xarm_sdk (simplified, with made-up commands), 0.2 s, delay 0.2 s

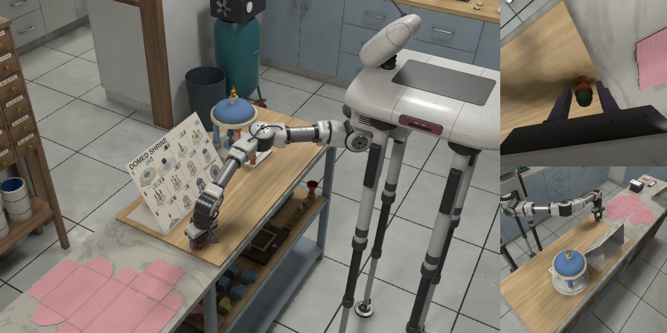R 577 566 42, 25 -7 -97, 25 97 0, 46. Base. Camera -306 1683 1477, 41 -68 -61, -86 -52 0
arm.set_servo_cartesian([576.8, 565.6, 42.1, -179.8, 14.8, 165.4])
arm.set_gripper_position(355)
base.move(0.0, 0.0, 0.0)

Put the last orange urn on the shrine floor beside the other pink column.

arm.set_servo_cartesian([576.9, 565.9, 41.4, -179.9, 14.8, 165.5])
arm.set_gripper_position(3)
base.move(0.0, 0.1, 0.0)
